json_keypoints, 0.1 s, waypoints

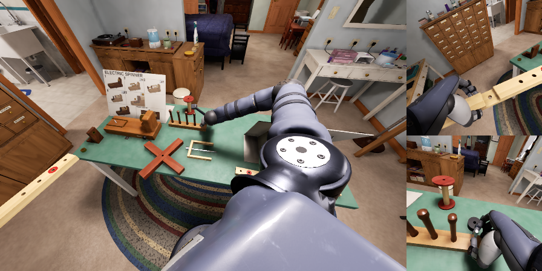R 547 -473 48, 40 16 -90, 37 -93 -1, 0, tips 18 34 106, 19 55 108, 6 43 69, -10 40 61, -21 40 55. L 479 341 267, 12 -23 -97, -87 -50 1, 29, tips 13 -23 124, 22 -67 125, 5 -68 125, -10 -43 56, -22 -42 51. Base. Head -44 50. Camera 106 -53 655, 46 -45 -77, -69 -72 0
{"right": {"points": [499.7, -491.9, 156.4, 543.4, -463.3, 48.0, 550.8, -481.9, 47.9], "thumb": [17.6, 34.4, 106.0], "index": [18.8, 55.4, 108.0], "middle": [6.4, 43.3, 68.5], "ring": [-9.8, 40.5, 60.7], "little": [-20.8, 40.0, 55.0]}, "left": {"points": [464.5, 367.8, 382.8, 458.1, 328.5, 266.9, 500.7, 353.1, 266.7], "thumb": [13.3, -23.3, 124.2], "index": [22.3, -67.5, 125.4], "middle": [4.9, -67.6, 124.7], "ring": [-9.9, -43.3, 55.6], "little": [-21.8, -41.6, 50.8]}, "base": [0.0, 0.0, 0.000], "head": [-0.768, 0.873]}

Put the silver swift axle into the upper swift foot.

{"right": {"points": [500.3, -491.2, 176.8, 543.2, -463.1, 67.9, 550.9, -482.0, 67.9], "thumb": [17.6, 37.4, 104.2], "index": [18.8, 51.3, 105.9], "middle": [6.4, 43.3, 65.5], "ring": [-9.8, 41.5, 57.7], "little": [-20.8, 40.0, 53.0]}, "left": {"points": [463.4, 367.8, 382.4, 463.5, 331.5, 266.7, 493.8, 349.0, 266.5], "thumb": [18.2, -67.2, 104.2], "index": [20.5, -43.7, 116.5], "middle": [5.3, -47.9, 116.5], "ring": [-10.1, -43.6, 55.4], "little": [-21.3, -41.6, 50.7]}, "head": [-0.766, 0.873]}
